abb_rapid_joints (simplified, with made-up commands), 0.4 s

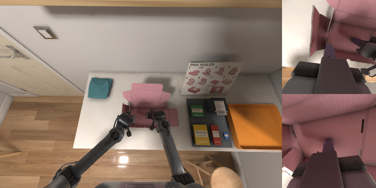R joints -11 -9 -9 85 -6 -63 13, 380 -62 17, 17 25 -95, -1 -97 -26, 0. L joints -5 19 -45 111 16 -84 30, 349 84 138, 26 0 -97, -3 -100 -1, 0. Torso joints 664. Base. Head 0 69. Camera 216 0 932, 36 0 -93, 0 -100 0
T_ROB_R: MoveAbsJ [-10.8,-9.4,-8.8,84.7,-5.7,-63.5,13.4], v10, fine, tool0;
T_ROB_R: g_MoveTo 0.0;
T_ROB_L: MoveAbsJ [-4.9,18.5,-45.0,111.4,16.1,-84.3,30.0], v10, fine, tool0;
T_ROB_L: g_MoveTo 0.0;
Set_torso [664.2];
Set_base [0.0,0.0,0.0];
Set_head [0.0,68.7];

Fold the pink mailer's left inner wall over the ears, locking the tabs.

T_ROB_R: MoveAbsJ [-10.7,-8.6,-9.4,82.5,-4.7,-61.5,13.4], v30, fine, tool0;
T_ROB_L: MoveAbsJ [5.6,32.2,-71.8,110.6,33.6,-69.8,40.2], v300, fine, tool0;
Set_torso [663.0];
